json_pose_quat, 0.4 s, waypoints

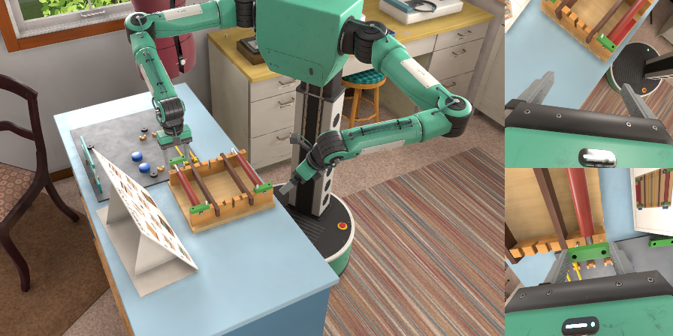R 588 -205 135, 0 0 -100, 85 -53 0, 63. L 562 245 236, -2 -53 -85, -100 4 1, 110. Base. Camera 1602 760 1267, -64 -41 -65, -54 84 0
{"right": {"position": [0.588, -0.205, 0.135], "rotation": [0.001, -0.876, -0.483, -0.001], "gripper": 0.063}, "left": {"position": [0.562, 0.245, 0.236], "rotation": [0.199, 0.668, -0.692, 0.188], "gripper": 0.110}, "base": [0.000, 0.000, 0.000]}

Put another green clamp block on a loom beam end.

{"right": {"position": [0.588, -0.207, 0.134], "gripper": 0.053}}
